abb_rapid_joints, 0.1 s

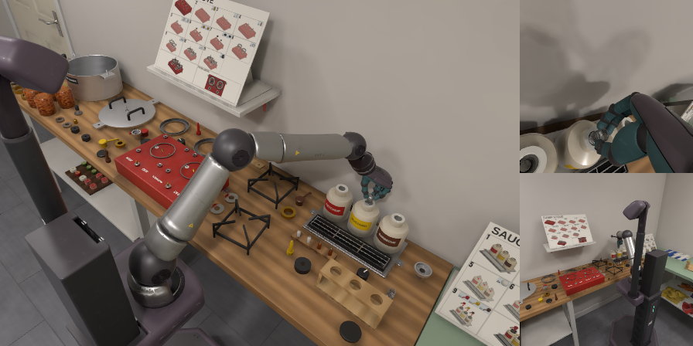R joints 16 42 -14 60 -5 44 24, 681 -298 167, 1 0 -100, 71 -71 1, 13, tips 15 31 124, 24 59 126, 6 60 125, -10 43 56, -22 42 51. Torso joints 616. Base. Camera -200 -519 942, 60 46 -65, 64 -77 5
MoveAbsJ [16.2,41.8,-13.7,60.2,-5.4,43.5,24.2], vmax, fine, tool0;
g_MoveTo 13.2;
Set_thumb [15.3,31.1,124.4];
Set_index [24.3,59.0,125.8];
Set_middle [6.3,59.6,125.3];
Set_ring [-10.0,43.0,56.1];
Set_little [-22.0,41.7,50.6];
Set_torso [616.3];
Set_base [0.0,0.0,0.0];

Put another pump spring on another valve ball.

MoveAbsJ [16.1,42.0,-13.7,60.9,-5.4,42.7,24.4], vmax, fine, tool0;
g_MoveTo 0.6;
Set_thumb [16.4,43.6,121.0];
Set_index [23.0,51.9,123.8];
Set_middle [6.0,54.7,122.9];
Set_ring [-10.1,42.8,56.0];
Set_little [-21.3,41.0,50.9];
